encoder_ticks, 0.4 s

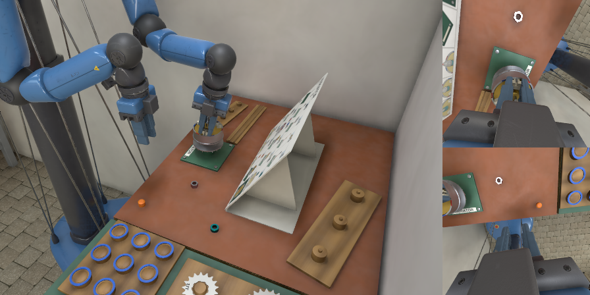R joints -7 -12 130 0 -113 11, 357 -179 175, 9 2 -100, -5 -100 -2, 24. L joints -30 21 79 6 -109 -55, 461 -28 118, -18 -2 -98, -98 -6 19, 16. Torso joints 840. Base. Camera 752 -804 704, -24 75 -62, 95 31 1
1964,1910,3528,2050,768,2169,24,1712,2290,2942,2121,813,1422,16,840,0,0,2048

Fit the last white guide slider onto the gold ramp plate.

1964,1911,3526,2050,768,2168,24,1699,2266,2980,2092,838,1443,0,840,0,0,2048
